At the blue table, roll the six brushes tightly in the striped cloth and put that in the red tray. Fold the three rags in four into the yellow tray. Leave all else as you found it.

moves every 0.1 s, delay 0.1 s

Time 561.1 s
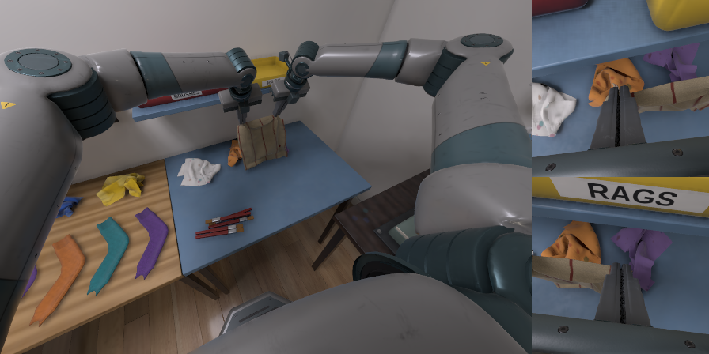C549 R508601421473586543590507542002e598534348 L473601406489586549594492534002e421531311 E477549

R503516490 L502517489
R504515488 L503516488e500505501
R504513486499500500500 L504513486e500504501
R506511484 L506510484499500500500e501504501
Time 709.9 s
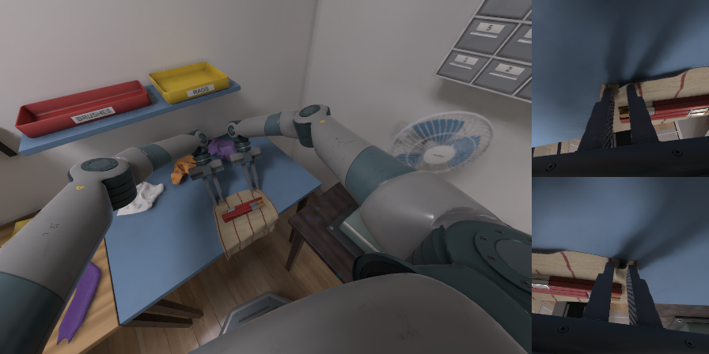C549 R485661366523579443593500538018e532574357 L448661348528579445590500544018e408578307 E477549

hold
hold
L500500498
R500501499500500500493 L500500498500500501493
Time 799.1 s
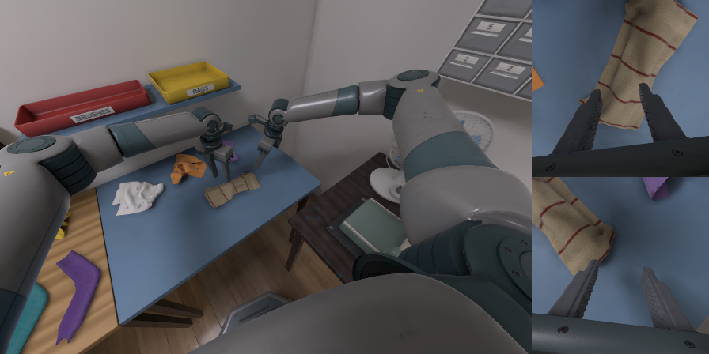C549 R489642392472595511536499593060e584551356 L450644368500600500592500460052e394562305 E477549

R487499500497512495500 L488499499500482500500
R487501499497512495495 L489500499500483500500e496499498
R485502499497513495500 L488501499500483500500
R485502499497513495500 L488502500500482500497
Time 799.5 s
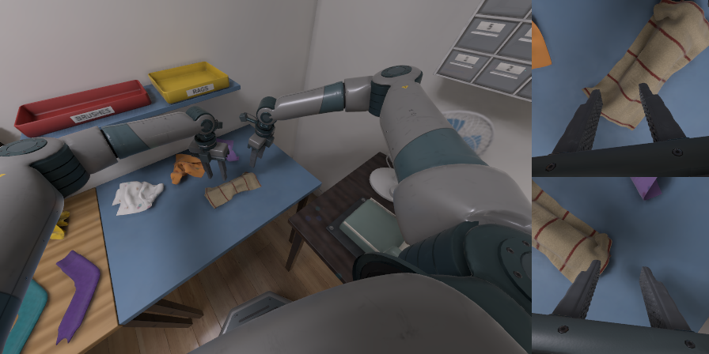C549 R485642392480597511550500586055e574550358 L446643368500600500598500483052e392562303 E477549

R484503498496513495500 L488503500500481500500
R484504497496513495495 L489504500500481500500
R484505498496513495500e465502504 L489504499500481500500
R484505498496513495500 L489504499500481500500
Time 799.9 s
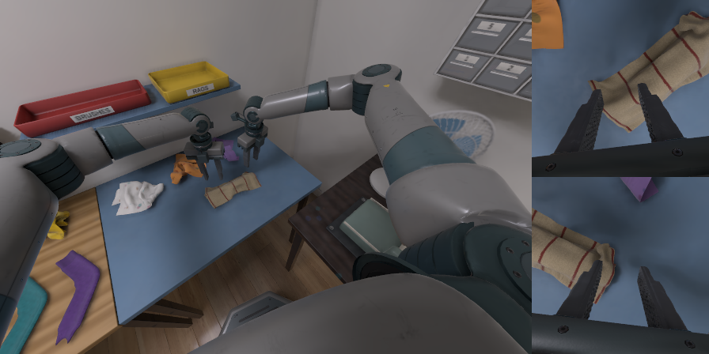C549 R479644392488599509564501577050e564550360 L442645368500600500600500506049e390562302 E477549

R484505497496512495500 L489504499500482500500
R485505497496511496497 L490505499500484500497
R486504497496510497500 L491504500501486500500
R488504497497509497500 L492503500501487500500
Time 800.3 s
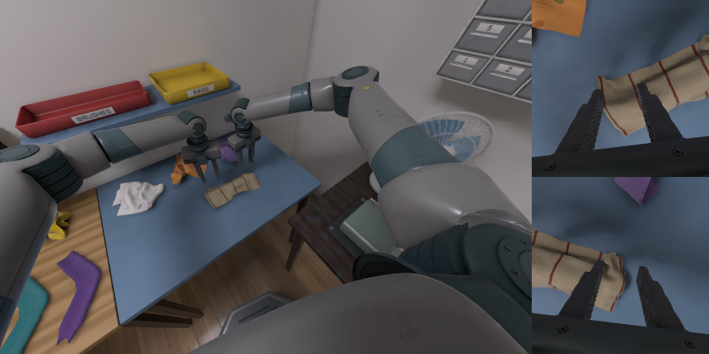C549 R474647392495600505575500566047e553552361 L438647368500600500596500528046e388564301 E477549

R490503497498508497500 L494502499500489500500
R493502498498506498500 L495502499500491500500
R496500498499504499500
hold
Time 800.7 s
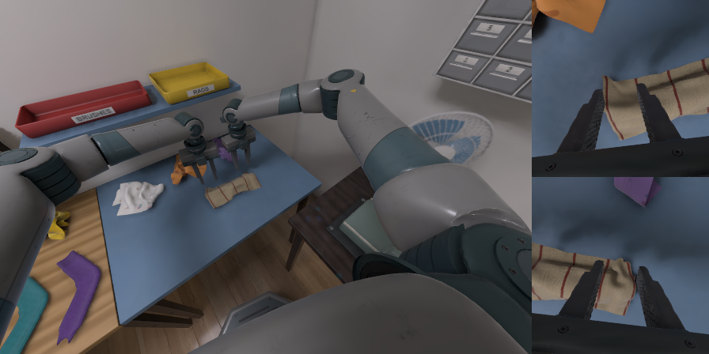C549 R470648391499600501582500558047e546553361 L436649369500600500591500542046e387565300 E477549

hold
R500499499
hold
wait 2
R500503499 L500503499
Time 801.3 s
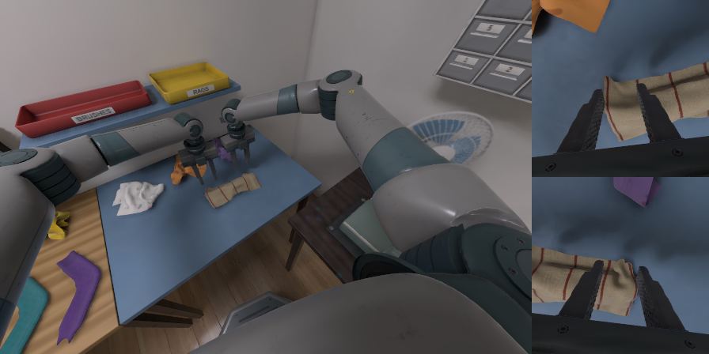C549 R470648391499600501583500556047e545554361 L435649369500600500590500544046e387565300 E477549

R500508499 L500508498
R501513498 L500513498
R501516498 L500516498
R501518498 L501518499
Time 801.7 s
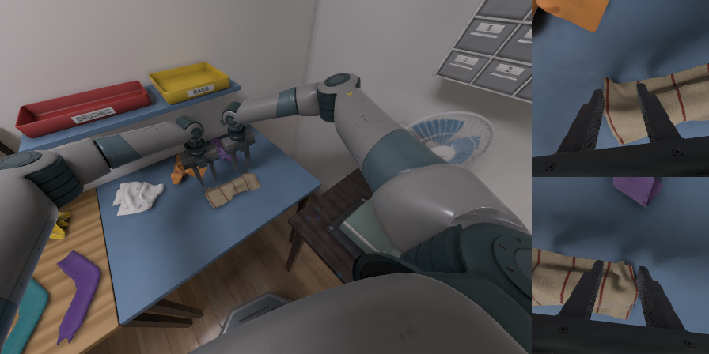C549 R470652391499600501582500557047e545555361 L435652369500600500590500544046e387567300 E477549

R501519498e492511499 L501518498e505510501
R501518498 L501518498
R501517498 L500516498
R501514498 L500514499
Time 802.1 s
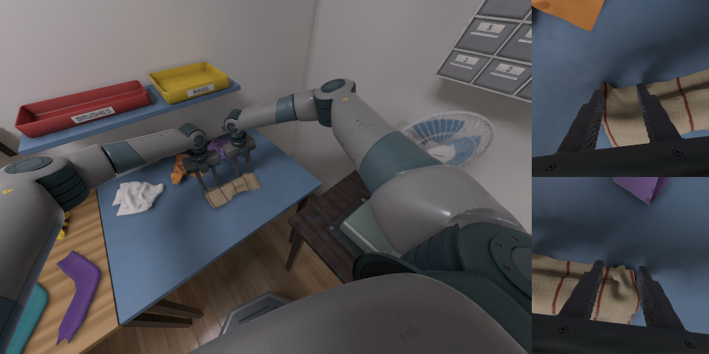C549 R470659391499600501583500556047e543559361 L436659368500600500590500544046e388570300 E477549

R501511498 L500511499
hold
hold
R500500499500500500497
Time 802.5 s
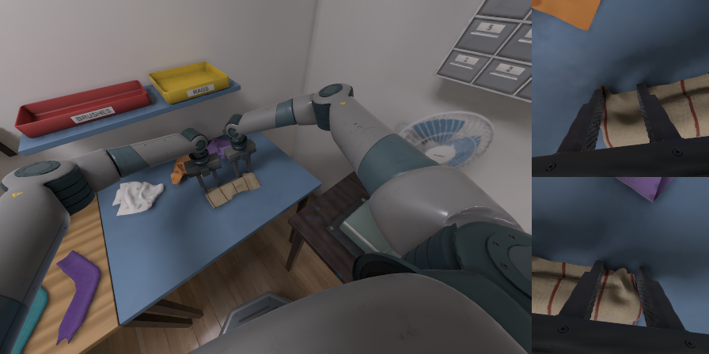C549 R470662391499600501583500557047e543561360 L436663368500600500590500544046e389573300 E477549

R500500499500500500496
R500500499500500499490
R501499499500500499503
hold
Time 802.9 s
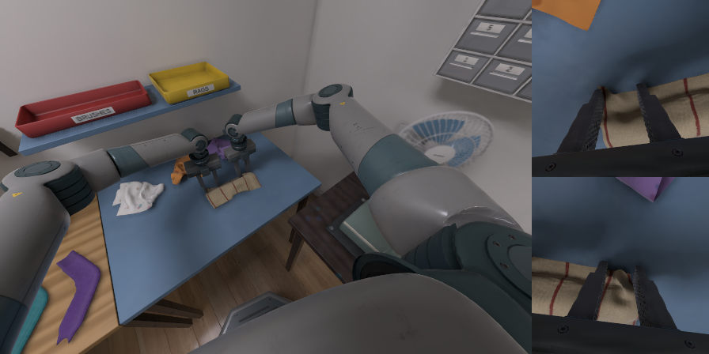C549 R470663391500600501583500557036e543562360 L436663369500600500590500544046e389573300 E477549

hold
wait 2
R500500499501500500494 L500500499500500500495
hold
R500500499
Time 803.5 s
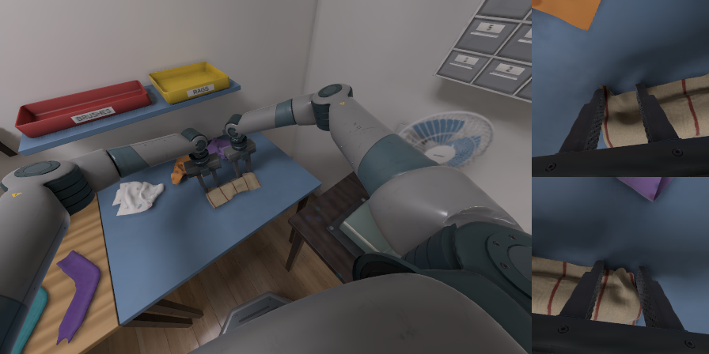C549 R470663391500600501583500557041e543561360 L436663369500600500590500544041e389573300 E477549

R500500499500500500500
R500500499500500500495 L500500499500500500495
hold
R500500499 L501500499
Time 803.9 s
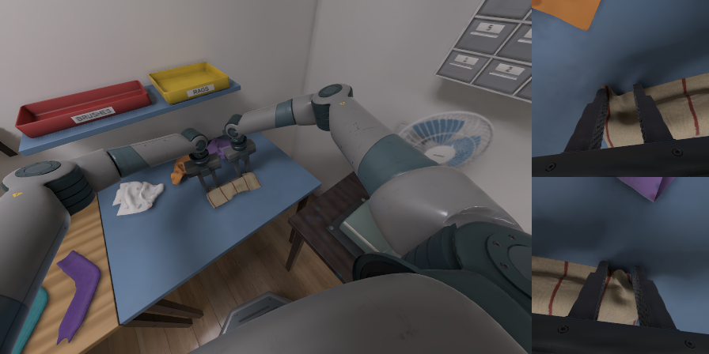C549 R470663391499600501582500557035e543562361 L436663369500600500590500544036e389573300 E477549

R500500499500500500495 L501500499500500500494
R499500498
hold
hold
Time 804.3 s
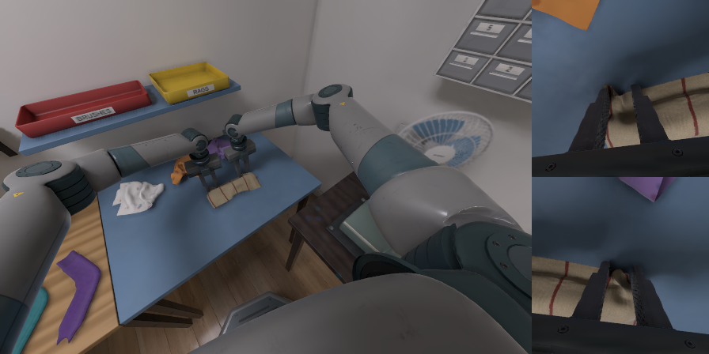C549 R470663391499600501583500556030e543562361 L436663369500600500590500544030e389573301 E477549

R500500499500500500495 L500500499500500500495
hold
R500500499 L500500500
hold
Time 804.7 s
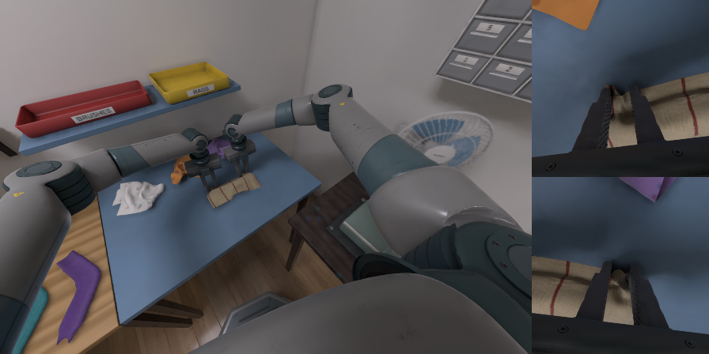C549 R470663390499600500583501556025e543562361 L436663369500600500590500544025e390573301 E477549

R500500499501500499495 L500500499500499500495
L500500499
R500500499 L500500499
hold
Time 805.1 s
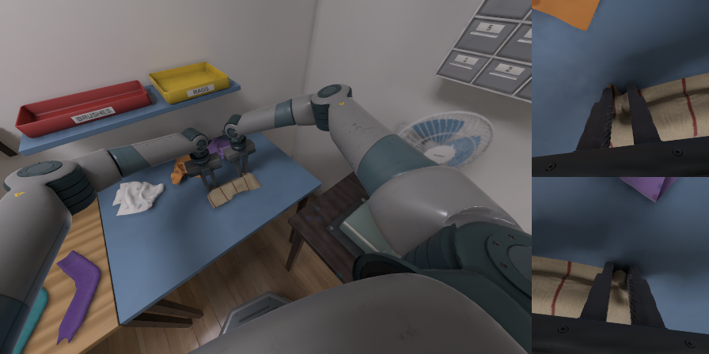C549 R469663390500600501583500556021e542562361 L436663369500600500590500544020e390574301 E477549

R500500499500500500495 L500500499500500500495
hold
R500500499500500500492 L500500499500501500492
R499500499501500500492 L500500499501501500492
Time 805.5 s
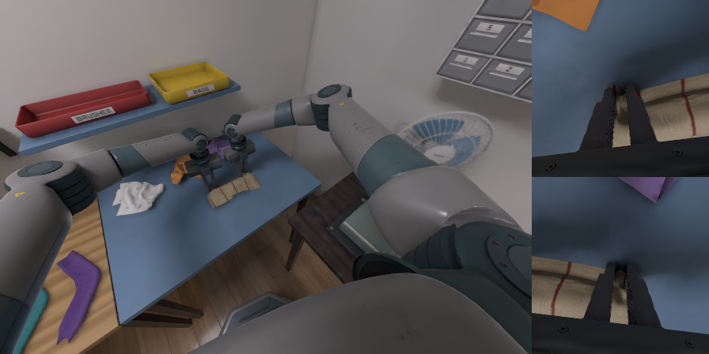C549 R469663390499600500583500556009e542562361 L436663369500600500590500544008e390574301 E477549

R499500498501500500495 L500500499
R499500498500500500495 L500500499
R500500499
hold
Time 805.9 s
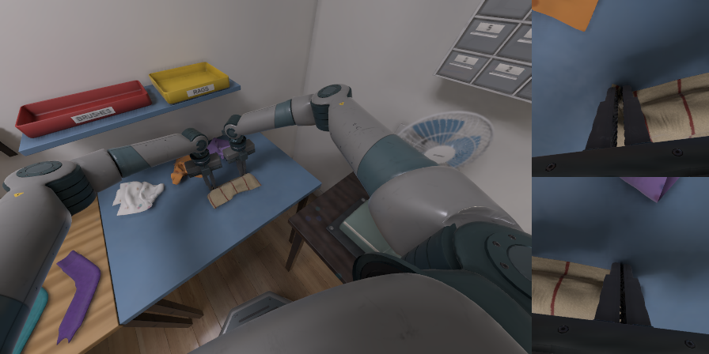C549 R469663390499600501583500556003e542562361 L436663369500600501590500544008e390574301 E477549

hold
hold
hold
hold
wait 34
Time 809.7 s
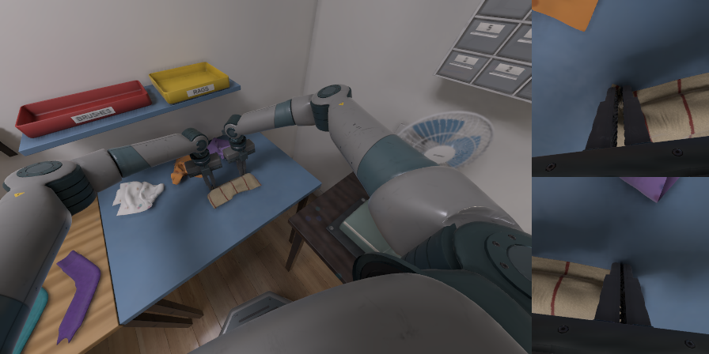C549 R469663390499600500583500556003e542562361 L436663369500600500590500544008e390574301 E477549

hold
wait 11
R500497500 L500497500500498500500
R499494500 L499494500500497500500
R499490501 L499490501500496500500
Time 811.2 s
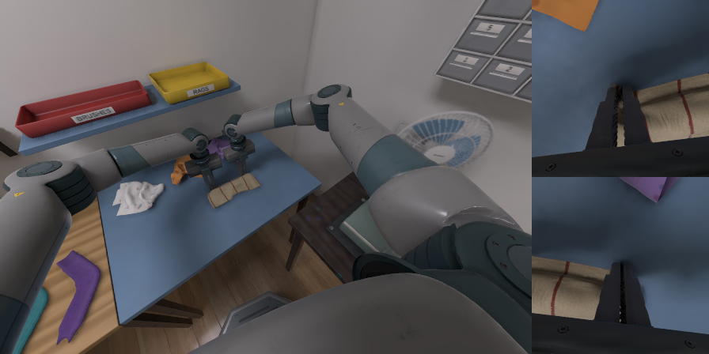C549 R469662390499600500583500556003e542562360 L436663369500600500589500545008e390574301 E477549

R498488501 L498488500500496500500
R499486501 L499486500500496500495
R499485500 L499485500500497500500
R501483500501500500500 L499483499
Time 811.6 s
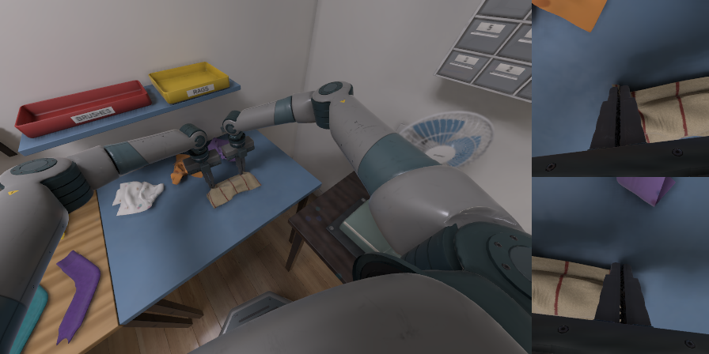C549 R468658391499600500583500556003e542560360 L436659370500600500587500549002e389572301 E477549

R501480498 L500480498501499501500e499487502
R502477496502500500500 L501477496
R503475495e505483501 L502475495501500501500
R504475494502500501500 L503475494501500501500
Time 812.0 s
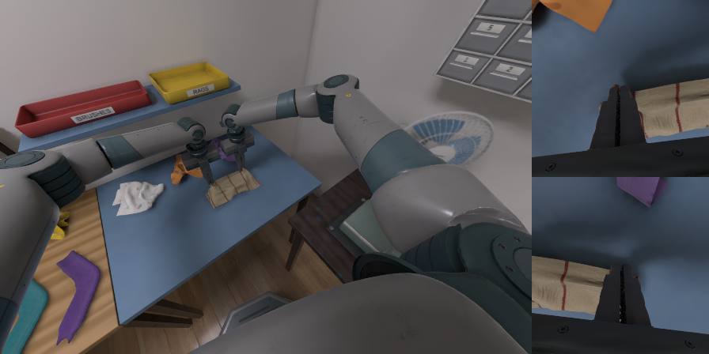C549 R469651390499600502583500556003e544556361 L436652369500600501586500550002e388567300 E477549

R504476494502500501500 L503476493502500501500
R505477493502500501500 L504476492502500501500
R506477491502500501500 L505478490502500501500
R507479490 L506479489501500502500
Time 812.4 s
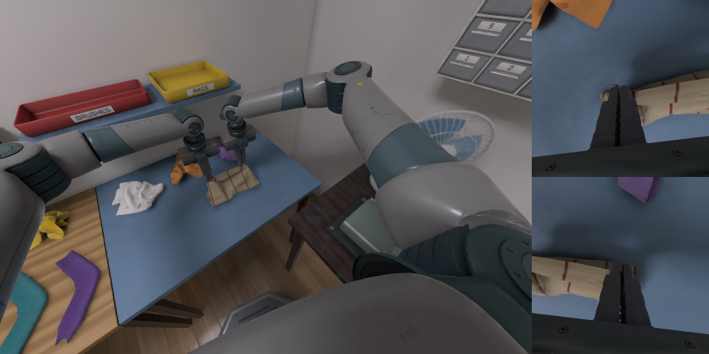C549 R470642388497600504583500556003e548549361 L438642367499600504586499550002e385562300 E477549

R508480489502500501500 L506480489501500502500e499487500
R507481490 L506481490501500501500e499488500
R506483492 L504483492501500501500e497489498
R503485496 L502485494e500493500
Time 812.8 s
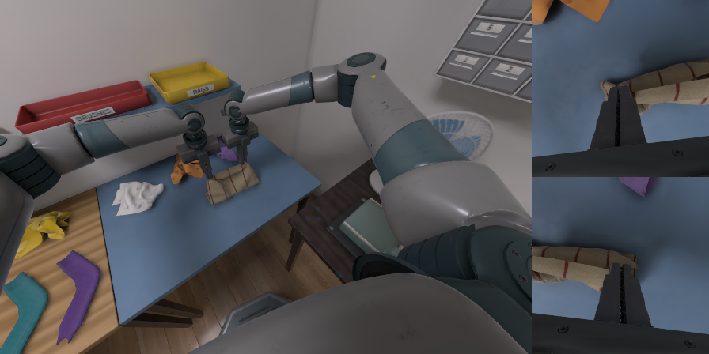C549 R473636385496600507583500556003e554545361 L440636364497600506587500550002e383557299 E477549

R500487499500500500500 L499487497e501492501
R499488500 L498488500e501493501
R500490500 L498490501
R500490501 L498490501500500500500
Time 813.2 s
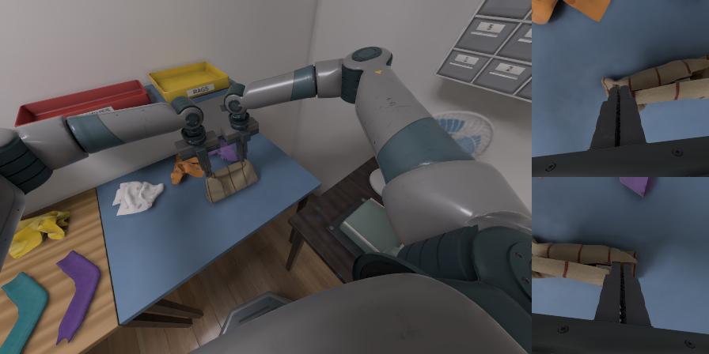C549 R473631384495600506583500556003e555541360 L440631364497600506586500550002e383553299 E477549

R499492501 L499492500
R499495500 L499495499
Re495496500
L499499499
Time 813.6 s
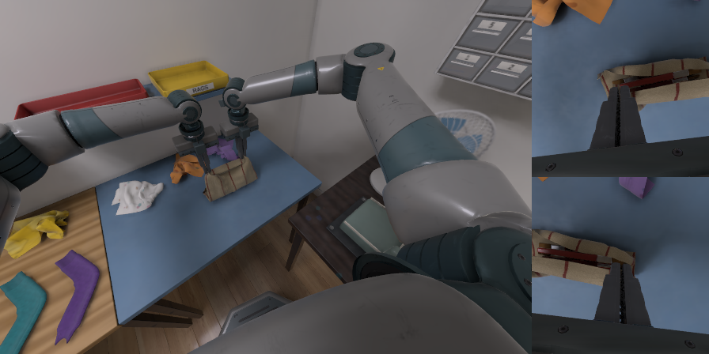C549 R472628385495600506583500556003e555540360 L440628364497600506586500550002e383551299 E477549

hold
hold
hold
hold
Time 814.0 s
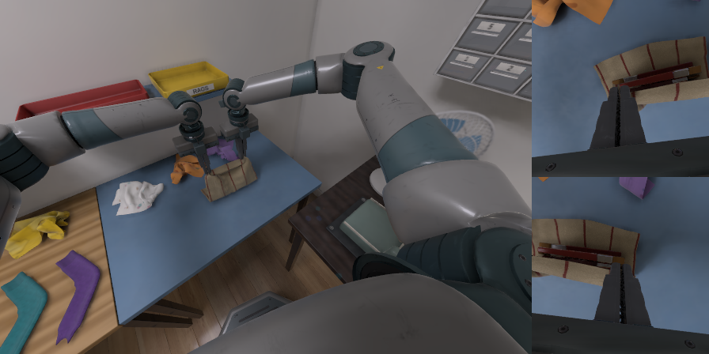C549 R472629385495600506583500556003e555539360 L440629364497600506586500550002e383552299 E477549

hold
hold
R505498493504500502500 L503498492503500502500
R509497487507500504500 L508497486507500504500
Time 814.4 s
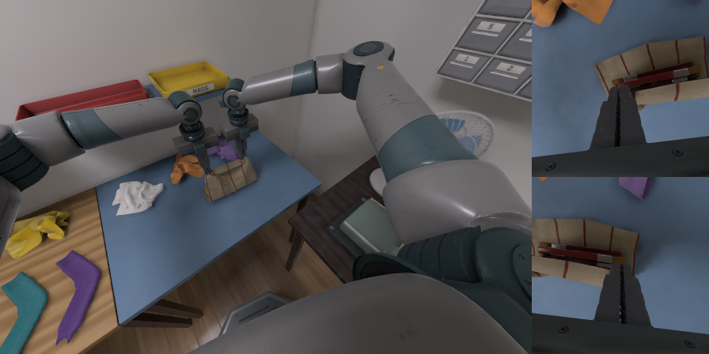C549 R472629385495600507583500556003e555539360 L440629364497600506586500550002e383552299 E477549

R514496480511500507500 L513496479511500507500
R517495476512500508500 L515495475513500508500
R518495474513500509500 L516495473513500508500
R518497474514500509500 L516496473514500508500
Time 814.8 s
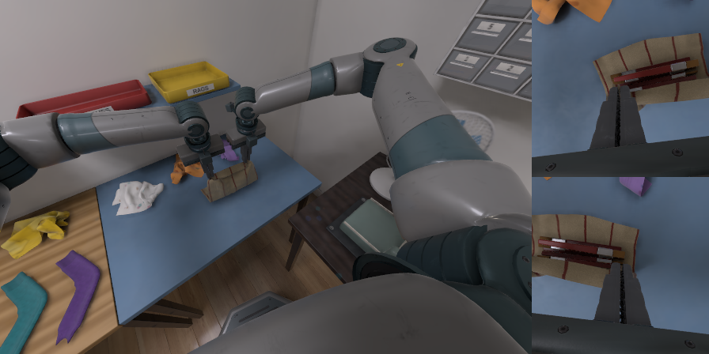C549 R477628378487597519583500556003e565537359 L445628357489597520587499550002e381549298 E477549

R518500474514500510500 L516500473514500509500
R518504474514500510500 L517504473514500509500
R518509473514500510500 L517509473514500510500
R518514473514500510500 L517514473515499510500
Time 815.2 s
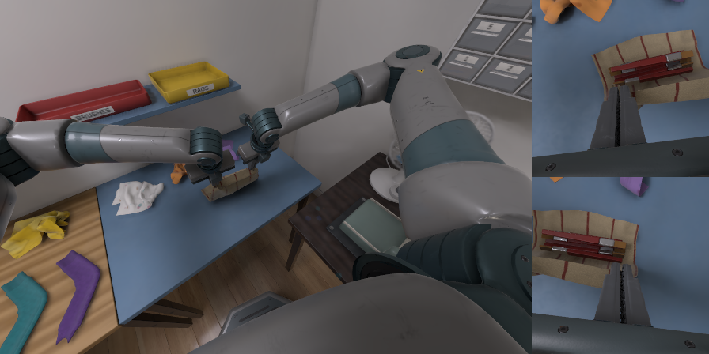C549 R483628369475590536583500556003e578540357 L451628348480591537587499550002e384548300 E477549

R517517474514500509500 L516517473514499509500
R516518475513500509500 L515519474513500508500
R515520477512500508500e515540494 L514521476512500507500e534524514
R514522478511500507500e513541493 L513523477511500507500e536527513
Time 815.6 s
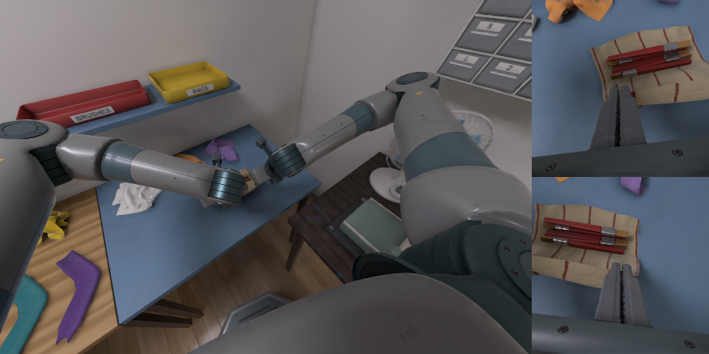C549 R489635361466579550582500557003e586553355 L456635339470580552587500550002e394554306 E477549

R513525479510500507500e511542492 L512525478510499506500e536531510
R513526480509500506500 L511527480509499506500e534534508
R511524483508500505500 L510525483507500505500e530531505
R508519486506500504500 L507520486506500504500e524524503
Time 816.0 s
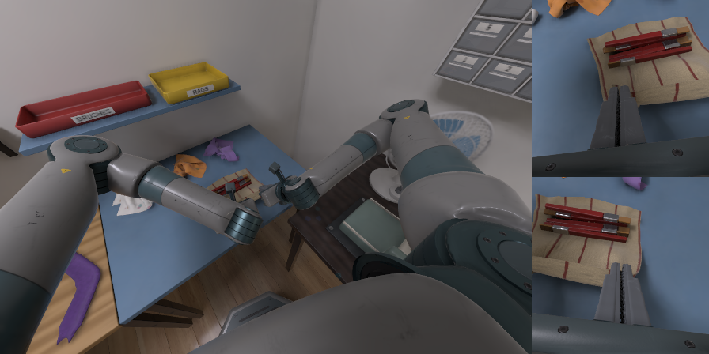C549 R494645354459570559582500557003e590568352 L461645333465570562587500550002e407565310 E477549

R505512491 L504511491
hold
hold
L499500498
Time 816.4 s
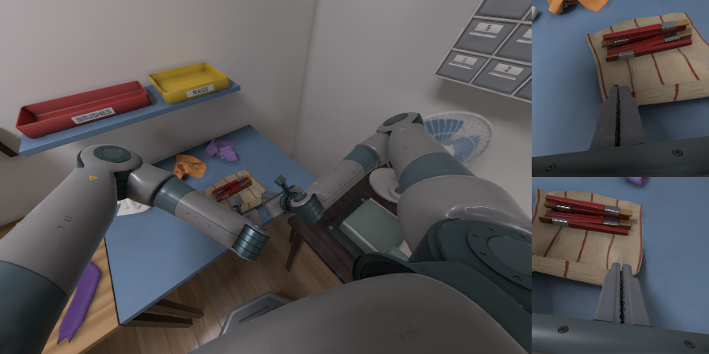C549 R495649351457566561582500557003e592576350 L463649330463567565587500550002e413572311 E477549

hold
hold
hold
hold
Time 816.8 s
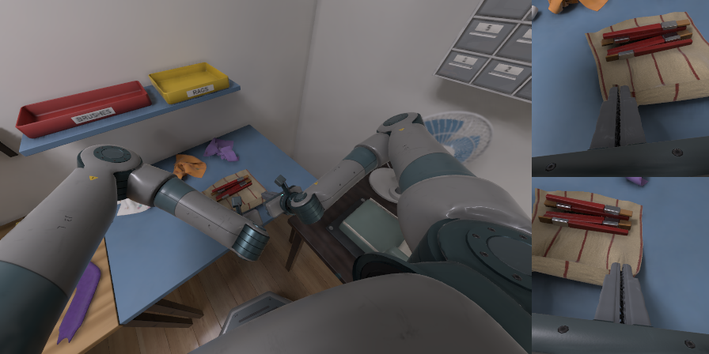C549 R495649351457566561582500557003e592576350 L463649330463567564587500550002e413572311 E477549

hold
R502500497502501501500 L501501496502500501500
R503502495504501502500 L502502494504500502500
R505504492506500503500 L504504491506500504500e519509503
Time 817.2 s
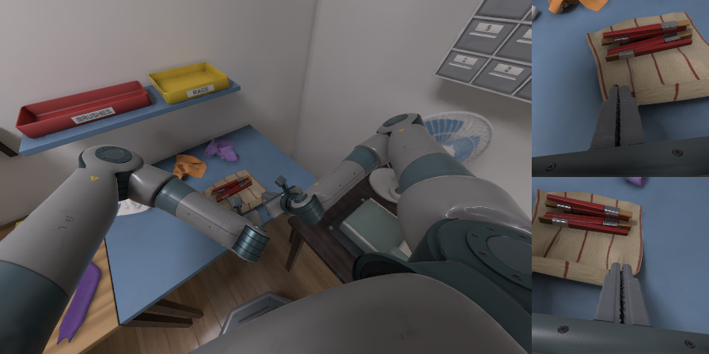C549 R496649351457565562582500557003e592576350 L463649330463566565587499550002e414572311 E477549

R506504490507500504500 L506504490506500505500e526508504
R507504490507500505500 L507504489507499505500e535499507
R507504490507500505500e512524486 L506503489507499504500e542489507
R506503491506500504500e513523485 L504503491506500503500e541484506
